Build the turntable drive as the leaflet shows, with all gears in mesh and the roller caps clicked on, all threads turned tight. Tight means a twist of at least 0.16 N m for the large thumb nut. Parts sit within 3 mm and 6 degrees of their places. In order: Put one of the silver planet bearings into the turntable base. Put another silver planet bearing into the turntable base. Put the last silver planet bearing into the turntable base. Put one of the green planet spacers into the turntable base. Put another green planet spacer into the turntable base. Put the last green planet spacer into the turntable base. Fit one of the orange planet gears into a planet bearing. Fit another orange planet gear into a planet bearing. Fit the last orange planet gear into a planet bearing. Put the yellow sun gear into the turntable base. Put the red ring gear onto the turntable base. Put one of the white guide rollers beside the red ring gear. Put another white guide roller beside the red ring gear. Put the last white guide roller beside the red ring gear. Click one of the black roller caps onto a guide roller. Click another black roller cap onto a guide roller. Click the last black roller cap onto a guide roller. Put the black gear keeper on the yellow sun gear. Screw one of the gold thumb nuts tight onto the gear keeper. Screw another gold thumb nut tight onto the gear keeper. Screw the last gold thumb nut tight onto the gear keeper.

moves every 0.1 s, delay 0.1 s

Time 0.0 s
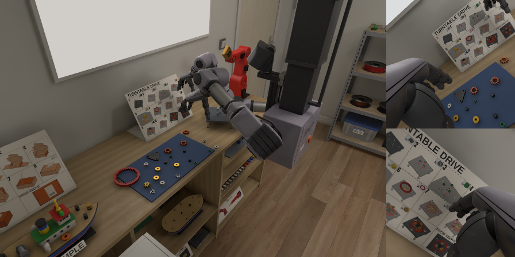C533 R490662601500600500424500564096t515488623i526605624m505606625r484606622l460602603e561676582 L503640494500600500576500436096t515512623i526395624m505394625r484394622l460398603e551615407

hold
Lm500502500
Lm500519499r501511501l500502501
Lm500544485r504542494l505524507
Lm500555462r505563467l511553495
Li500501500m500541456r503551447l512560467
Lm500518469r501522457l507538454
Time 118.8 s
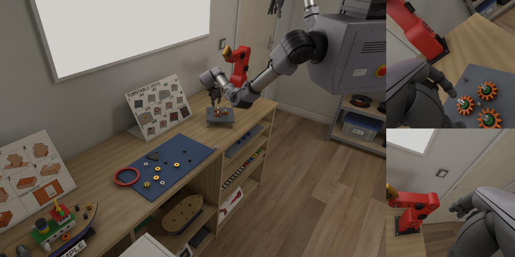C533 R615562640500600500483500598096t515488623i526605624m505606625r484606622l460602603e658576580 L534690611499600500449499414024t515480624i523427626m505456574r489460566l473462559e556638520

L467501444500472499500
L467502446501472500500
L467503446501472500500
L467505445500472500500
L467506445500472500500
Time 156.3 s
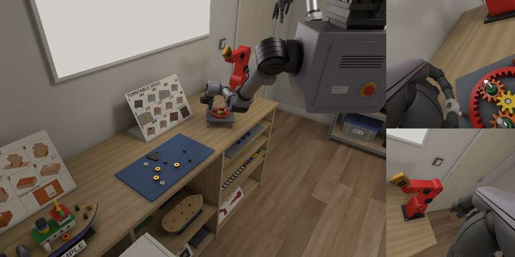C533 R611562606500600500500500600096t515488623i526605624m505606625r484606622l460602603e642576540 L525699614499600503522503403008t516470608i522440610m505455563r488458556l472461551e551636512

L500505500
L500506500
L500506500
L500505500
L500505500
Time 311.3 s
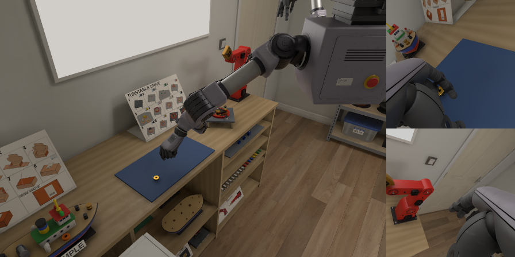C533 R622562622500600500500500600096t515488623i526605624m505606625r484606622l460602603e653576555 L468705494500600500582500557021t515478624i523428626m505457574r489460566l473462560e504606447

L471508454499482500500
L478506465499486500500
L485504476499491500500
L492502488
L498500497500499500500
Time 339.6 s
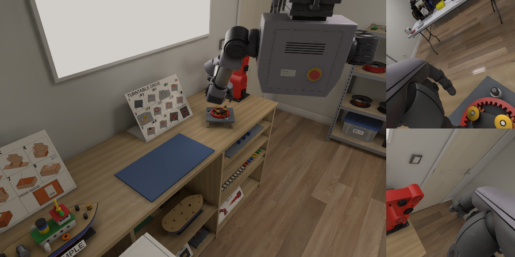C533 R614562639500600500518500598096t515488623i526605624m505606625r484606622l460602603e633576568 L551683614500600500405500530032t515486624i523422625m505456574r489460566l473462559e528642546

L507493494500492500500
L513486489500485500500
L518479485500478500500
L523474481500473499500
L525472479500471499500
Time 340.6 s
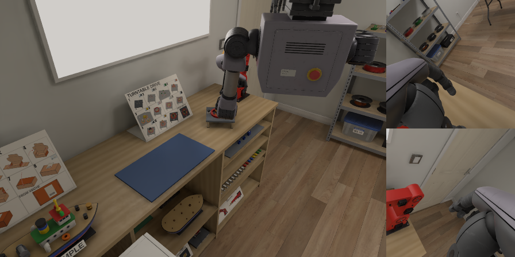C533 R614562639500600500518500598096t515488623i526605624m505606625r484606622l460602603e633576568 L568663600500600500408500461032t515486624i523422625m505456574r489460566l473462559e542652522

L503496498499496500500
hold
hold
hold
hold
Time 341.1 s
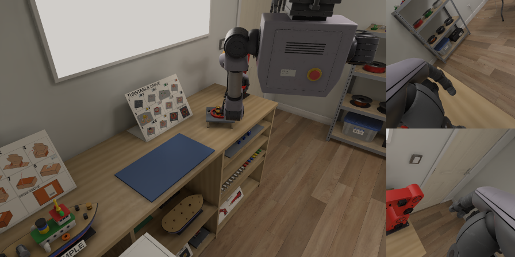C533 R614562639500600500518500598096t515488623i526605624m505606625r484606622l460602603e633576568 L570660598500600500412500453032t515486624i523422625m505456574r489460566l473462559e548652521

hold
hold
hold
hold
hold
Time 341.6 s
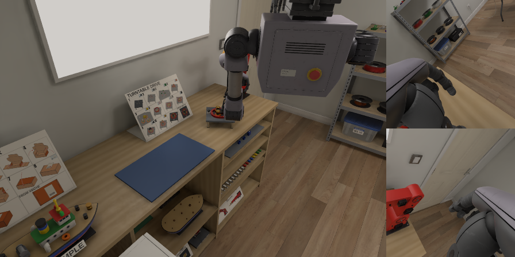C533 R614562639500600500518500598096t515488623i526605624m505606625r484606622l460602603e633576568 L570660598500600500412500453032t515486624i523422625m505456574r489460566l473462559e548652521

hold
hold
hold
hold
hold
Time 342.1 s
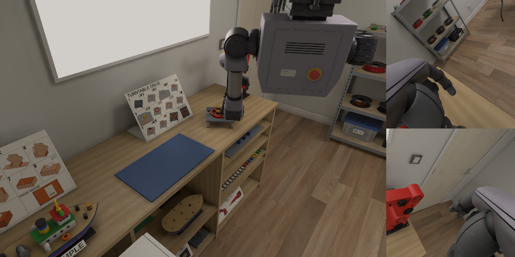C533 R614562639500600500518500598096t515488623i526605624m505606625r484606622l460602603e633576568 L570660598500600500412500453032t515486624i523422625m505456574r489460566l473462559e548652521

done
